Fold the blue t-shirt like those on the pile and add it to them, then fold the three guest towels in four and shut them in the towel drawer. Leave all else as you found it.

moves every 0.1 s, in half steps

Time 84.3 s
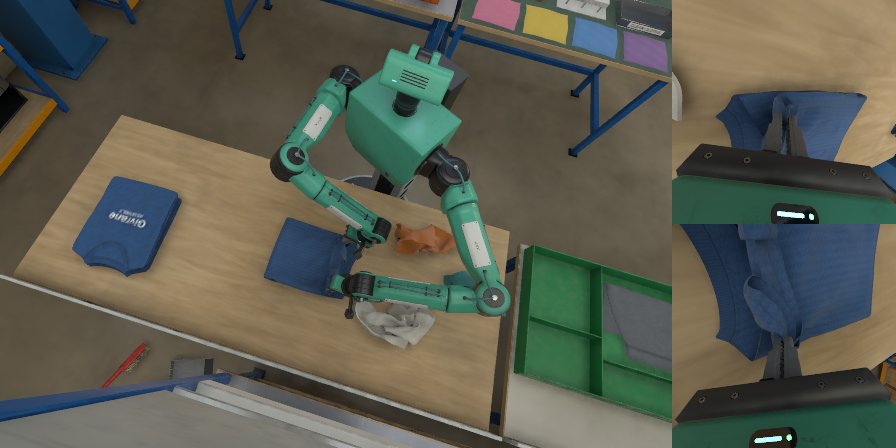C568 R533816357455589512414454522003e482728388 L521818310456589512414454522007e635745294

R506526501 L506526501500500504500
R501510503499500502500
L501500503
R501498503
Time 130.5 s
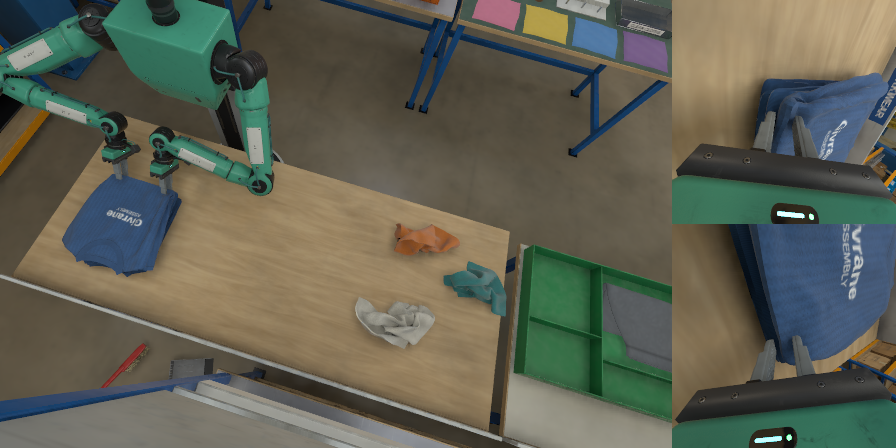C568 R310812410486584448478446419024e232743461 L357814398487584448478446419024e449801410

R503480504511500497500 L503482506513500498500e485510515
R503476504514500496500 L503476506515500497500e479512518
R503474504515500497500 L500474504515502497500e482484474
R503472504518500496503 L500472504515500497500e491430399
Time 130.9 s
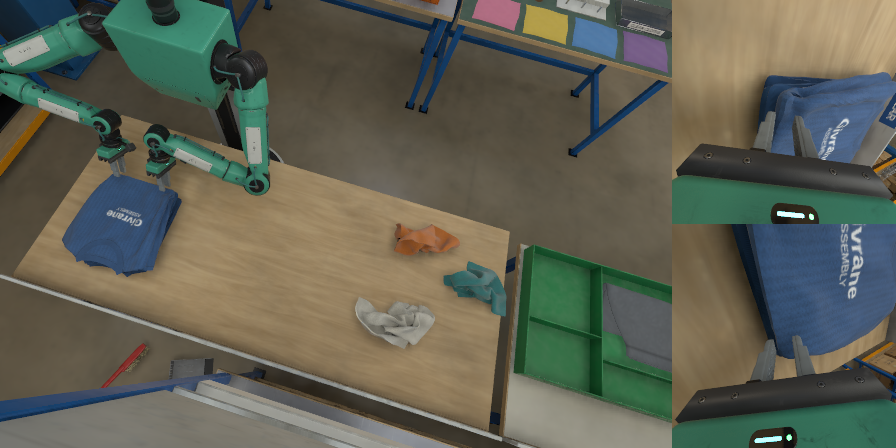C568 R311807411489590457477456413024e231738460 L356809399488590458477456413024e445801410

R502468501519504494500 L504468500517502493500e493422396
R503462499520508493500 L506464497521506491503e491434425
R503458499518516492500 L505460498521516491500e494448444
R502460496515524492500 L505458496515524492500e497456455
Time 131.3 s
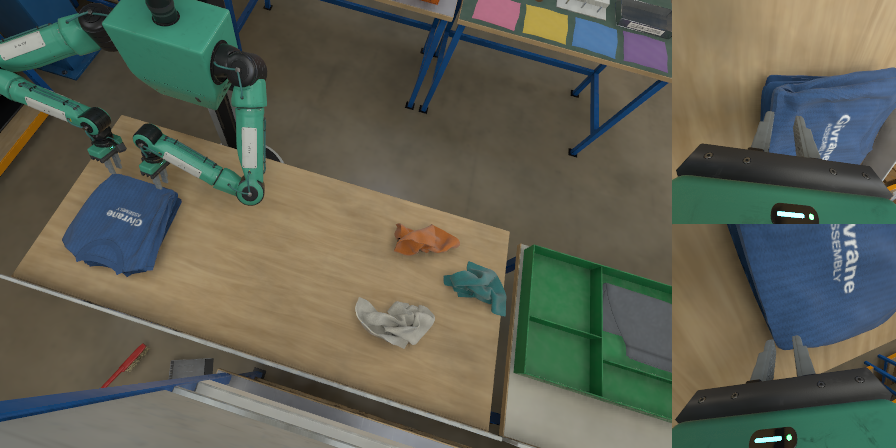C568 R310800411491595471467470411027e231731458 L357801398491595471467470411027e443787392

R500462491514526491500 L505460491513526493500e500464466
R499462486511528492500 L503462486511526492500e498464470
R496464482511528492500 L504462480512528491500e500464470
R497466480511526492500 L506464476512528491500e506454464
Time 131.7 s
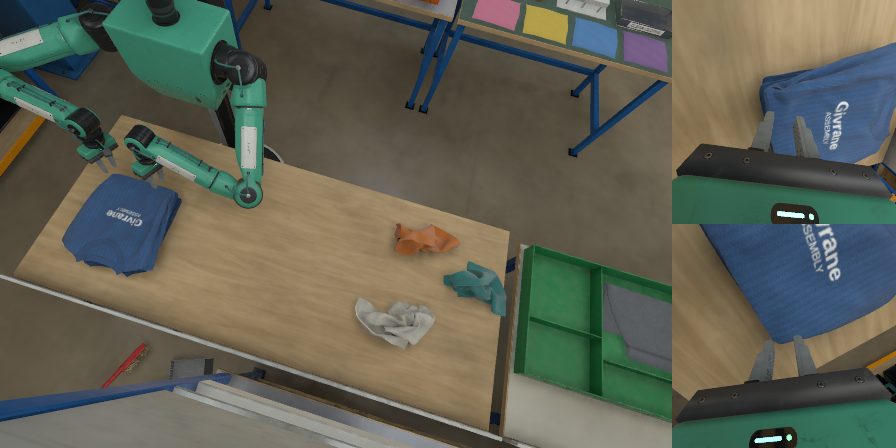C568 R310792407492598482448480417027e231727456 L357793395492598482447481417027e443779385

R495468475511526492500 L506466472511526492500e511440458
R496468470511528492503 L505466469511526492500e515430456
R493468467511528492500 L506466464513526493500e516428458
R492470464511526492500 L506468460513526493500e516428461
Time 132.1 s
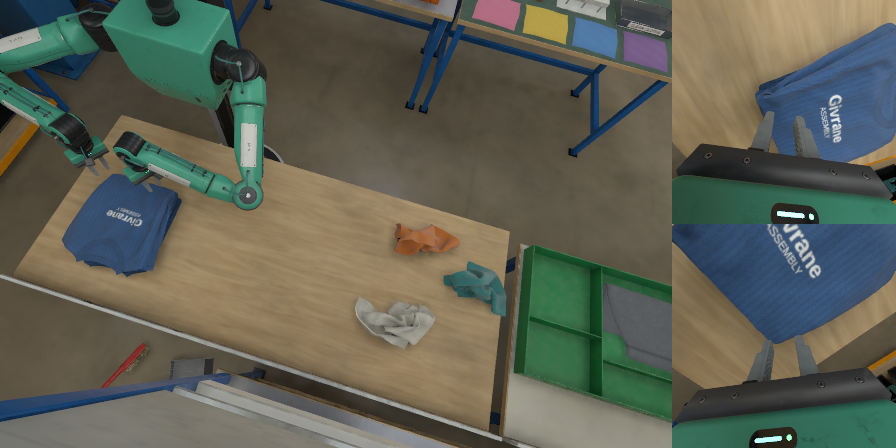C568 R308785400496600492431491429030e232724453 L358786387495600492431491428027e446764376

R490474463511526492500 L506470460511526492500e514430466
R492478464510524494500 L506472460510524494503e513434473
R494482469507518495500 L505478466507518495500e509446480
R494486477505514496500 L504484475506514497500e505460487
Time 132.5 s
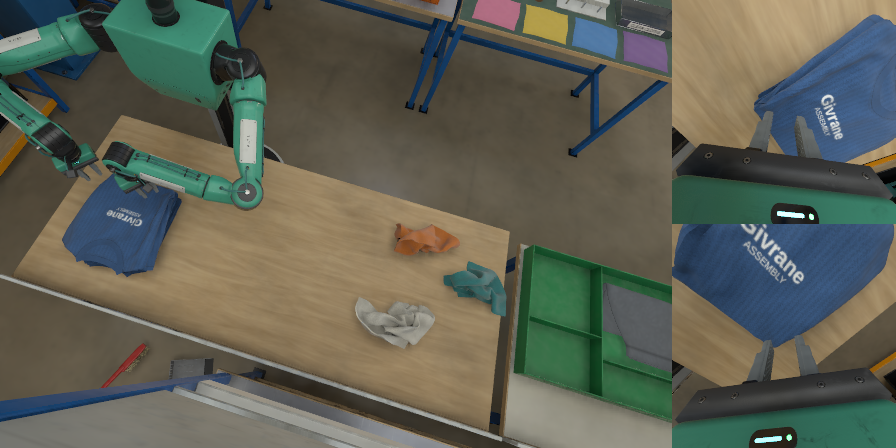C568 R306781392500600499420499440030e234723450 L359781379500600499420499440030e448750369

R498492487 L503490486e504478493
hold
R502498501500500500500 L504500502500500500500
hold
hold
L502498501
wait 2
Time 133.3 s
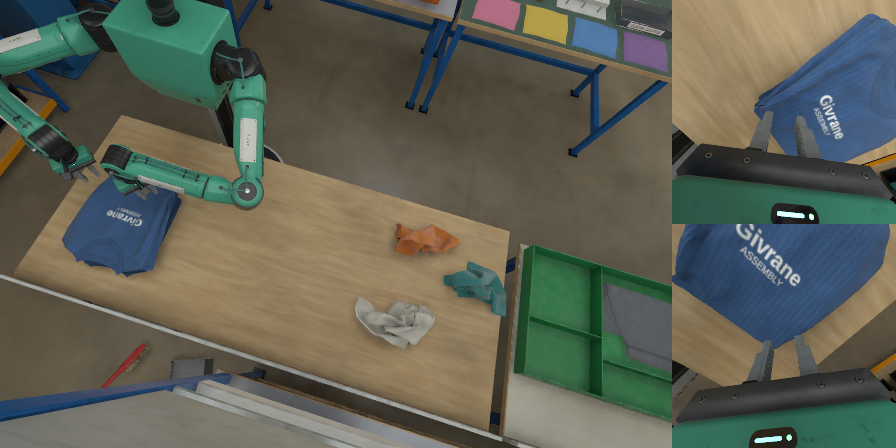C568 R305781391500600500419500442030e234722449 L359781377500600500419500442030e449748369

R498498499500506500500 L499498497500506500500e499490497
R494500494500514500503 L498498492500514500503e499478493
R489500487500520500500 L497500485500520500500e501462489
R485500481499526502500 L497500480500526500500e501458489
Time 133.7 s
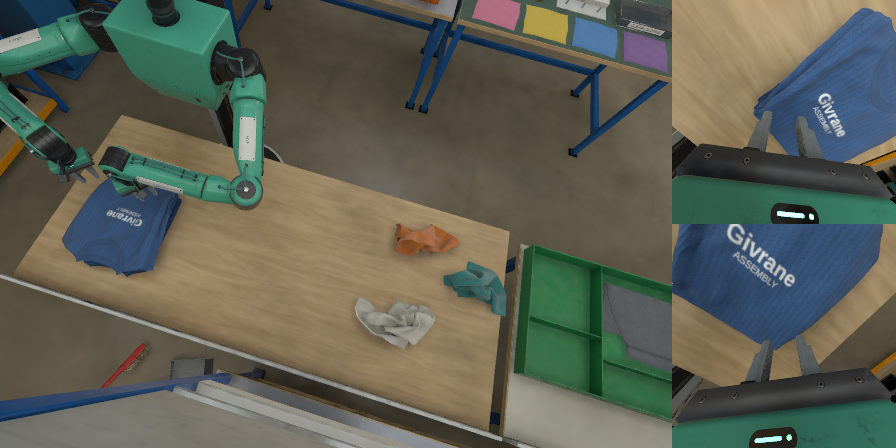C568 R304781390501600500414500450033e234723450 L358781375500600500414500450033e449743367

R483500477499530502500 L496500473500530500500e499470493
R483502473500532500505 L494502469500532500504
R481500467500532500500 L491502466499532502500
R481502464500532500500 L490504463499532502500
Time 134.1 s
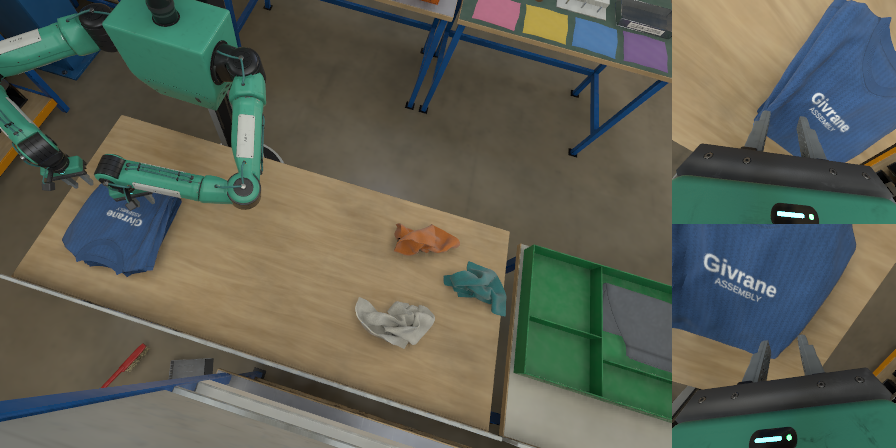C568 R300782383500600500404500471038e234723448 L357782368500600500404500471037e449739366

R482504463500534500500 L492506459500534500500
R482504461500534500504 L491506459500534500505
R482504458499532502500 L490506456500532500500
R484506455499532502503e516502475 L489508453498532499500
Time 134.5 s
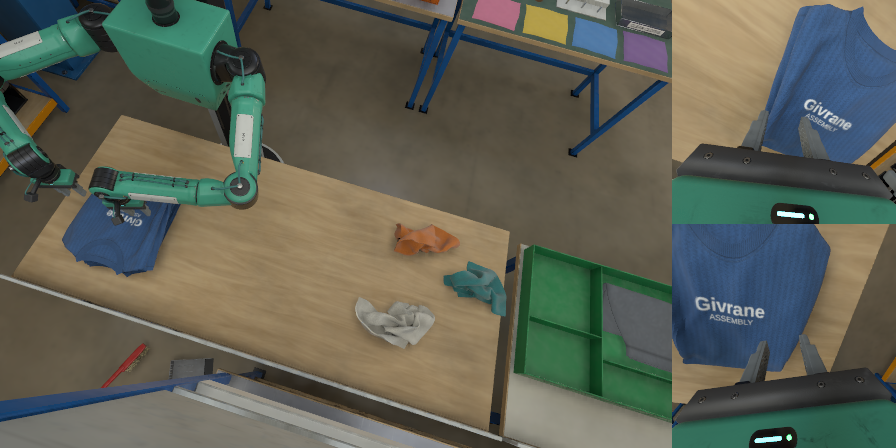C568 R295783374500600500400500496042e236724445 L354784359500600501400500497042e446737366

R485508453500532500500e517500473 L490510451497532501500
R485508451500532500500 L488512450499532502504
R486512447497528501500 L487516448500528500500
R486518442497522501500 L486520442500522500500
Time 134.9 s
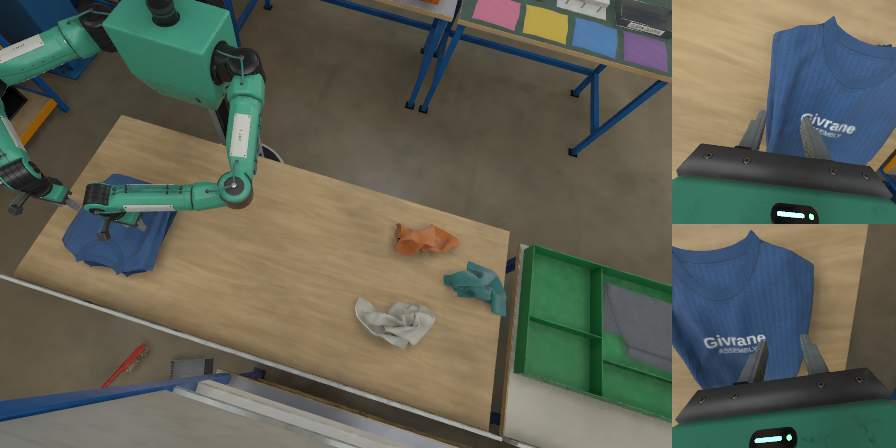C568 R291785363500600500402500520045e240725439 L351787347500600500402500520046e442737365

R483530439499512502500 L484532437499512502500e465504502
R485540435 L485542435e462506502
R487546441 L485546440
R487546448 L487544448
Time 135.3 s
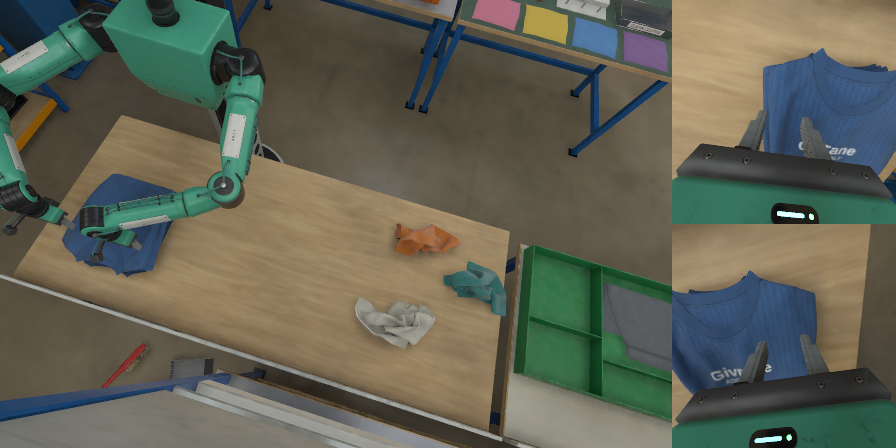C568 R288793350500600501403500525045e247729431 L348795335500600501403500525046e435738366

R489536458 L491536459
R493526471 L494524469
R499512486 L499512486
hold
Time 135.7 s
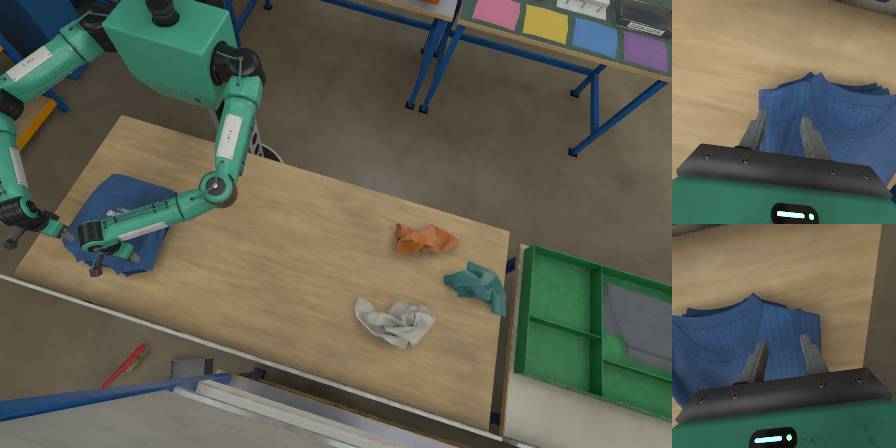C568 R286801342500600501403500525045e252732427 L346802326500600500403500525046e430740367

hold
hold
hold
hold
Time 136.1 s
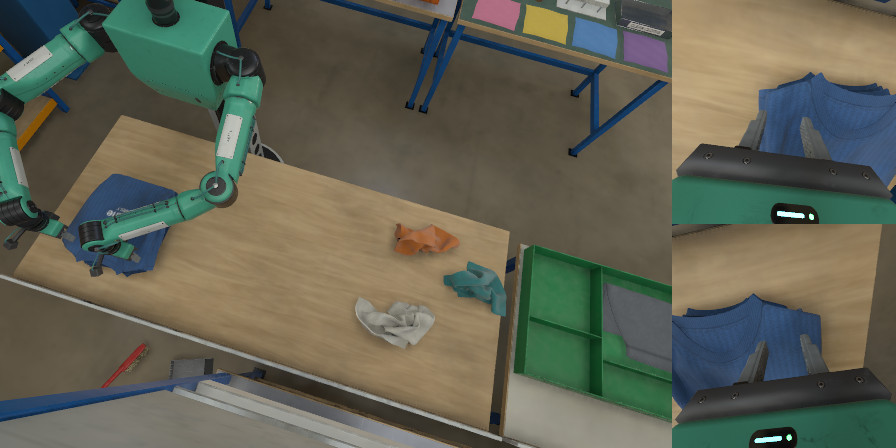C568 R286801342500600500403500525045e252732427 L346802326500600500403500525046e430740367

R500506500 L500506500
R500514500 L500514500
R500526500e511510492 L500526500
R501536498e514516491 L499536497
